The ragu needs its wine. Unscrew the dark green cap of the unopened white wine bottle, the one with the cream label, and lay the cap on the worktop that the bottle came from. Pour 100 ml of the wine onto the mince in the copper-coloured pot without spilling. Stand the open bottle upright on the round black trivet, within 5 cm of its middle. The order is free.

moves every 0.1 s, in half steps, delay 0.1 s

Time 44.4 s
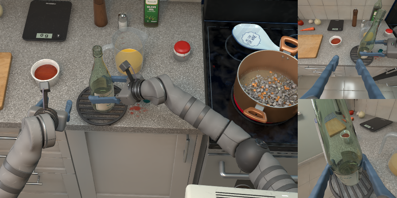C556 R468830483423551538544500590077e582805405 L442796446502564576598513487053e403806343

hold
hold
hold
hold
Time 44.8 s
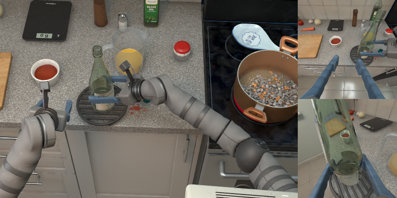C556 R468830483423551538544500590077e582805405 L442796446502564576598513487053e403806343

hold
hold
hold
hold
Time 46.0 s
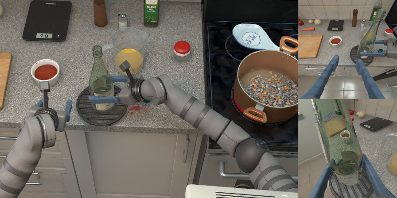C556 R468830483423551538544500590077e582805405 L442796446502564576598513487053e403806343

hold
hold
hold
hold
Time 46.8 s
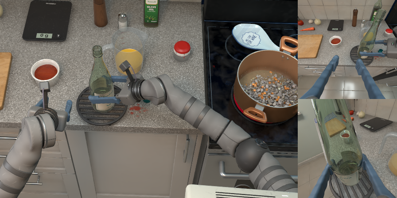C556 R468830483423551538544500590077e582805405 L442796446502564576598513487053e403806343

hold
hold
hold
hold
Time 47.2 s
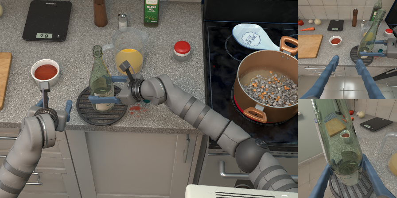C556 R468830483423551538544500590077e582805405 L442796446502564576598513487053e403806343

hold
hold
hold
hold
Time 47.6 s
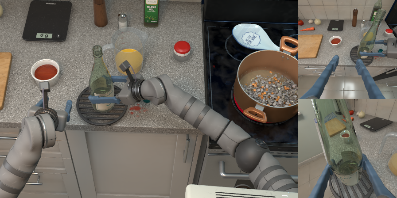C556 R468830483423551538544500590077e582805405 L442796446502564576598513487053e403806343

hold
hold
hold
hold
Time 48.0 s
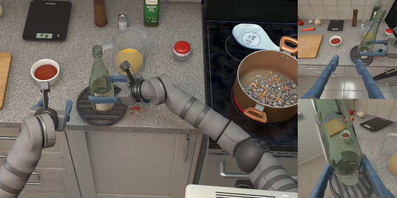C556 R468830483423551538544500590077e582805405 L442796446502564576598513487053e403806343

hold
hold
hold
hold
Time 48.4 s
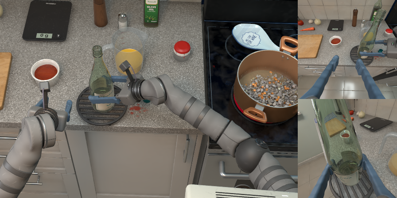C556 R468830483423551538544500590077e582805405 L442796446502564576598513487053e403806343

hold
hold
hold
hold
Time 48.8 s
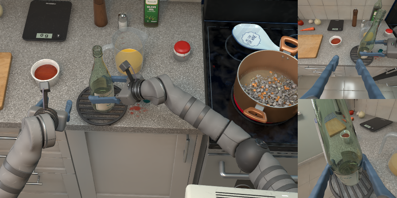C556 R468830483423551538544500590077e582805405 L442796446502564576598513487053e403806343

hold
hold
hold
hold
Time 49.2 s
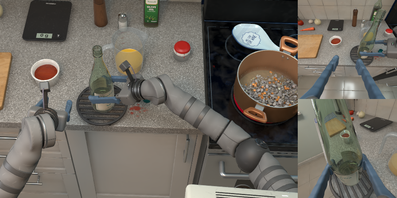C556 R468830483423551538544500590077e582805405 L442796446502564576598513487053e403806343

hold
hold
hold
hold
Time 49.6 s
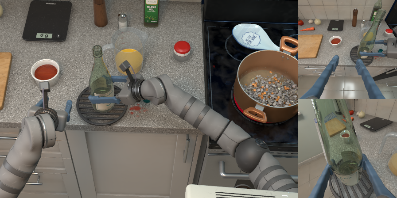C556 R468830483423551538544500590077e582805405 L442796446502564576598513487053e403806343

hold
hold
hold
hold
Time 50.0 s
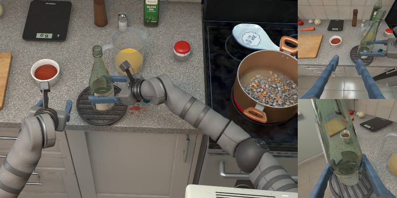C556 R468830483423551538544500590077e582805405 L442796446502564576598513487053e403806343

hold
hold
hold
hold
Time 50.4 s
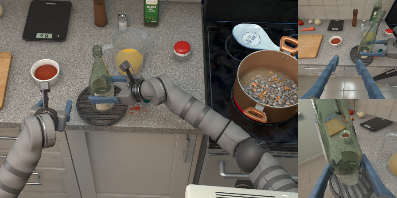C556 R468830483423551538544500590077e582805405 L442796446502564576598513487053e403806343

hold
hold
hold
hold
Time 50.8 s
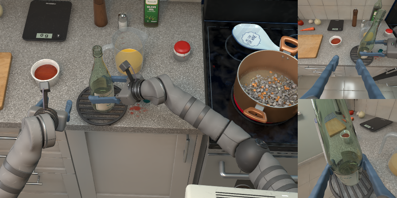C556 R468830483423551538544500590077e582805405 L442796446502564576598513487053e403806343

hold
hold
hold
hold
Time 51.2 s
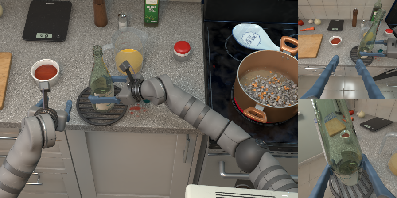C556 R468830483423551538544500590077e582805405 L442796446502564576598513487053e403806343

hold
hold
hold
hold
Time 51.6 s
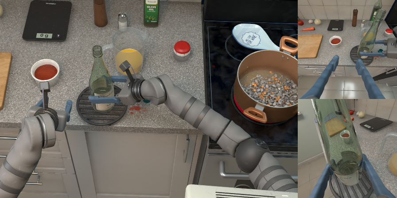C556 R468830483423551538544500590077e582805405 L442796446502564576598513487053e403806343

hold
hold
hold
hold
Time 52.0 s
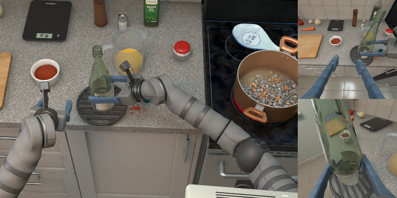C556 R468830483423551538544500590077e582805405 L442796446502564576598513487053e403806343

hold
hold
R500494500
R500486500
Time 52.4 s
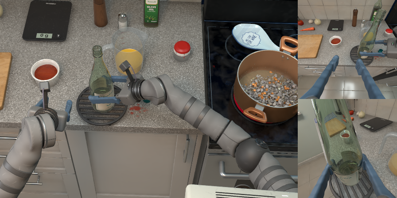C556 R468830483423551538544500590077e582805405 L442796446502564576598513487053e403806343

R500470500
R500452500
R500442500
R500442500
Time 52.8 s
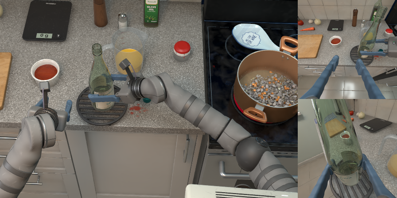C556 R468827483423551538544500590077e583803406 L442796446502564576598513487053e403806343

R500452500
R501464498
R501480498
hold
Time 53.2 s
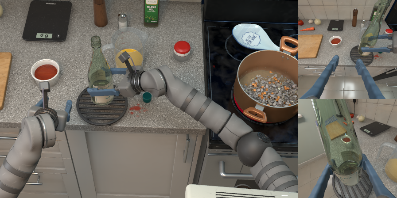C556 R468819483423551538544500590077e583798407 L442796446502564576598513487053e403806342

hold
R500496500
hold
hold
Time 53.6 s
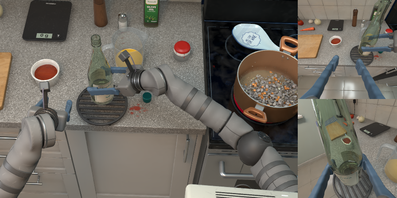C556 R468818483423551538544500590077e583798407 L442796446502564576598513487053e403806343

hold
hold
hold
R508494496496502502500
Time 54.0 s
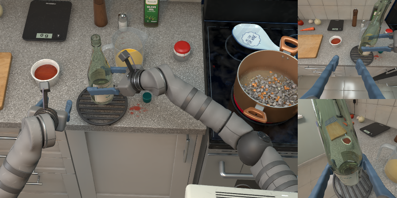C556 R467818483423551538544500590077e583798407 L442796446502564576598513487053e403806343

R516492494493502503500
R530486489488504506500
R542480486484504508500
R560474479479508512500
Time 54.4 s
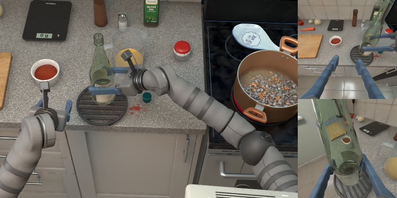C556 R470817482423551537545503589077e586799408 L442796446502564576598513487053e403806342

R575468475472508515500
R588464470467510518500
R598460467463512520500
R602462465462512522500
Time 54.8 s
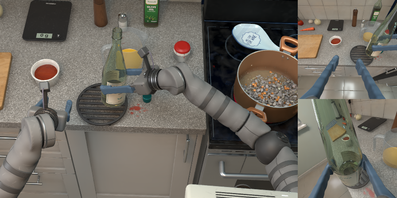C556 R481813478420550534549520585077e599802410 L442796446502564576598513487053e403806342

R604460464463512525500
R604464464463512525500
R604466464463512525500e590548474
R604468464463512525500e587550468
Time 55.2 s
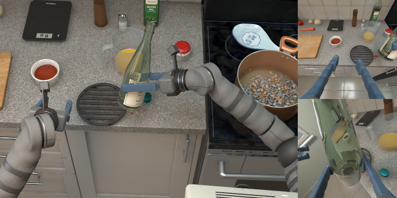C556 R498807472416545530550544574077e616808408 L442796446502564576598513487053e403806342

R604472464463512528500e584552462
R606474465465514529500
R604478464465514529500
R603482466465512529500
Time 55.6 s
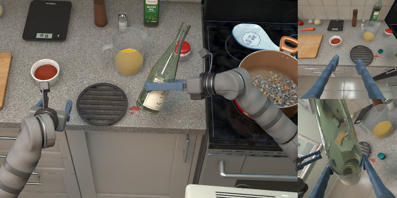C556 R515802466412538527547566558077e631817402 L442796446502564576598513487053e403806342

R603484466466512530500
R602488467466510530500
R600488466469510529500
R597492468470508528500
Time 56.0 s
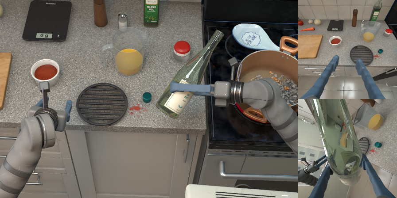C556 R533800460408528528537584540077e643826392 L442796446502564576598513487053e403806342

R590494471471506526500
R583496473474504526500e537540438
R576496476476502523500e530538441
R571498477479502522500e527534445
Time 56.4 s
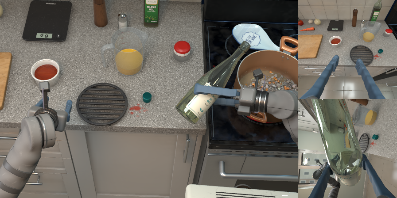C556 R548799455406517528524594524077e652833381 L442796446502564576598513487053e403806342

R565498478480500520500
R558500480482500519500
R554500482484500516500
R546500484486500512500
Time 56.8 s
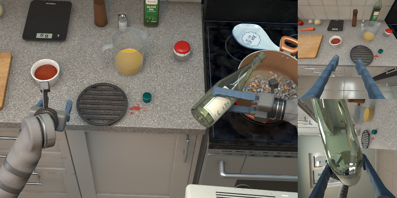C556 R559799451404509527512599512077e656838372 L442796446502564576598513487053e403806342

R537498487489500512500
R526498491491500509500
R516498494
R510498497
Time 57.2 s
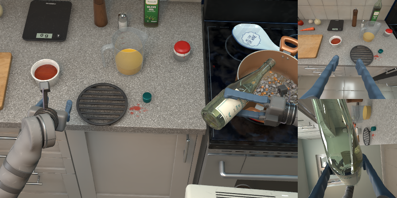C556 R566799449404503527505600504077e659841366 L442796446502564576598513487053e403806342

R504498498
hold
hold
hold
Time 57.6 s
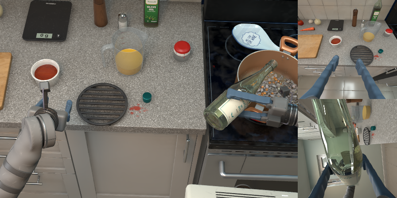C556 R568799449404503527504600503077e659841366 L442796446502564576598513487053e403806342

R500496500498500503500
R500496500495500507500
R500496500491500509500
R500498500491500509500
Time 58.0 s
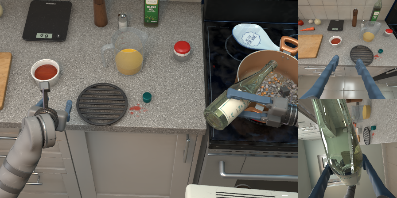C556 R568799449404502527502600502077e659841365 L442796446502564576598513487053e403806343

R500498500493500507500
R500498500495500507500
hold
R498496499498500503500
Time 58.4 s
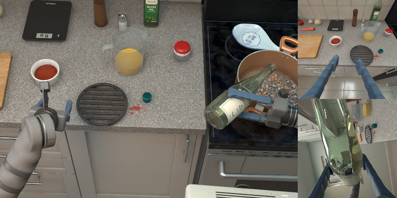C556 R568799449404498527497600497077e658843364 L442796446502564576598513487053e403806343

hold
hold
R500498500
hold
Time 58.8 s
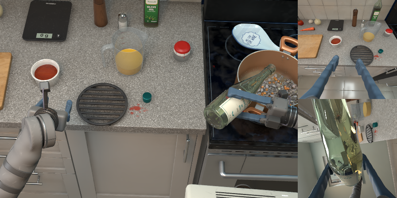C556 R567799449404497527496600496077e657843364 L442796446502564576598513487053e403806342

hold
hold
hold
R500498500501500498500
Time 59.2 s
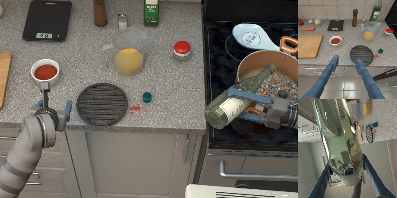C556 R567799449404497527496600496077e657843364 L442796446502564576598513487053e403806343

R500498500503500495500
R501498498510500490500
R501498498515500486500
R498498499518500481500
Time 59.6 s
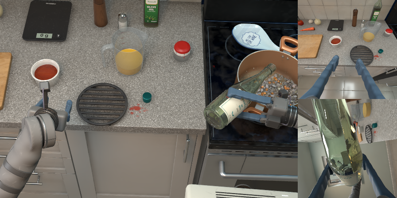C556 R568799449404499527498600498077e658843365 L442796446502564576598513487053e403806343

R493500503521500478500
R484498506522500476500
R465496512526500474500
R443494518527500473500
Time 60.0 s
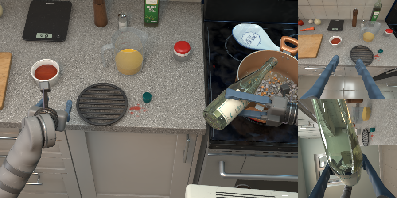C556 R567799449404507527510599509077e660839367 L442796446502564576598513487053e403806343

R419494528529500469500e468466568
R401492532529498469500
R390492537532496469500
R387492537532494469500
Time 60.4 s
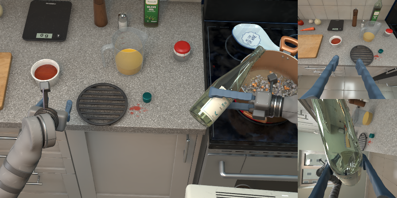C556 R555799453406519529526593525077e657833378 L442796446502565576598513487053e403806343

R387496537532492469500
R387498537534490470500
R388502536534488470500
R388504536534488470500
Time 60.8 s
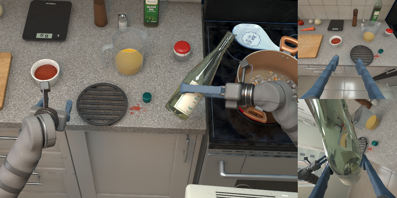C556 R535799459409530529541581543077e646824392 L442796446502565576598513487053e403806343

R388508536534488473500
R388512536534488473500
R390516537536486474500
R390518537536486474500
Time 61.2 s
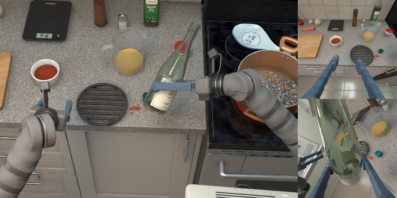C556 R517801466413540529549563561077e632814403 L442796446502565576598513487053e403806343

R389522538536486474500
R387526537537486475500
R387528537536486477500
R390530537538486478500
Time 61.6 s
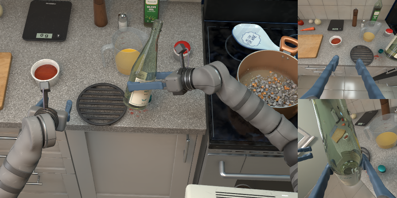C556 R498805472417547531551540576077e616805409 L442796446502565576598513487053e403806343

R390532537538488478500e384474501
R394536535538488481500e383478492
R405544530534488483500e392486486
R421550525528490485500e408490484
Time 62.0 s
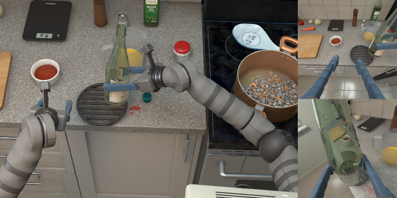C556 R479811479421551535548516586077e597800410 L442796446502565576598513487053e403806343

R446558518520494490500e434504482
R466562510e457518484
R484562506506498499500e478528486
R494556501e489528487
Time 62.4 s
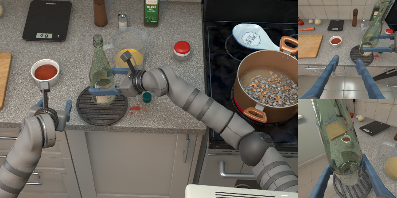C556 R468820482423552538545501590077e584800407 L442796446502565576598513487053e403806343

R500544500e496522492
R501530498500500500500
R501518498
R500508500
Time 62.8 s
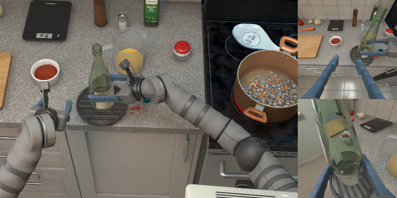C556 R468829483423551538544500590077e582804405 L442796446502564576598513487053e403806343

R500502500
hold
hold
hold
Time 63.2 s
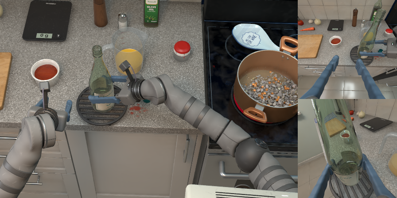C556 R468830483423551538544500590077e582804405 L442796446502564576598513487053e403806343

hold
hold
hold
hold
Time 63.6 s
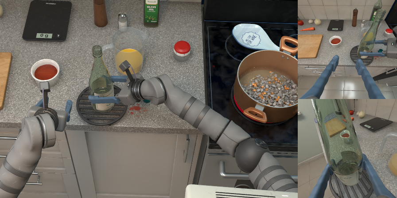C556 R468830483423551538544500590077e582804405 L442796446502564576598513487053e403806343

hold
hold
hold
hold
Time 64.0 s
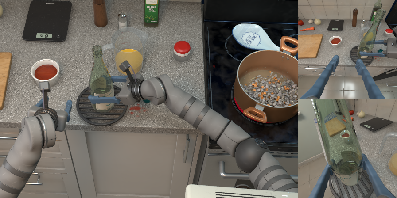C556 R468830483423551538544500590077e582804405 L442796446502564576598513487053e403806343

hold
hold
hold
hold
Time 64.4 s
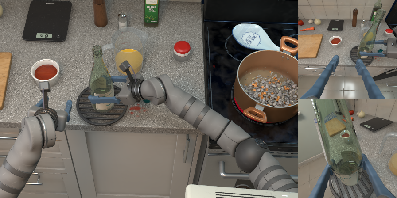C556 R468830483423551538544500590077e582804405 L442796446502564576598513487053e403806343

hold
hold
hold
hold
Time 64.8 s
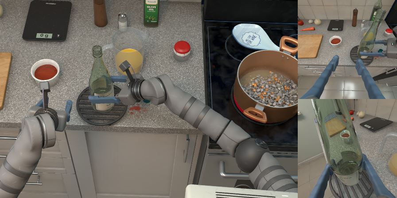C556 R468830483423551538544500590077e582804405 L442796446502564576598513487053e403806343

hold
hold
hold
hold
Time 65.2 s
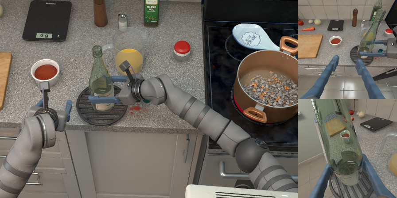C556 R468830483423551538544500590077e582805405 L442796446502564576598513487053e403806343

hold
hold
hold
hold
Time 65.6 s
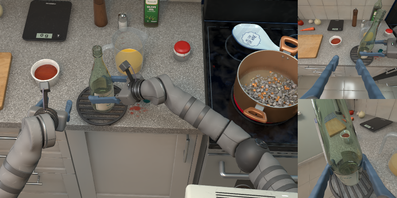C556 R468830483423551538544500590077e582805405 L442796446502564576598513487053e403806343

hold
hold
hold
hold
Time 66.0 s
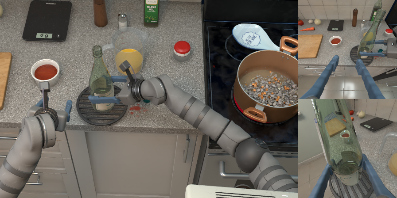C556 R468830483423551538544500590077e582804405 L442796446502564576598513487053e403806343

hold
hold
hold
hold
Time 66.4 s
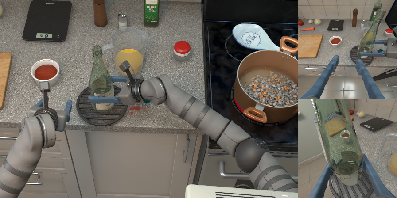C556 R468830483423551538544500590077e582804405 L442796446502564576598513487053e403806343

hold
hold
hold
hold
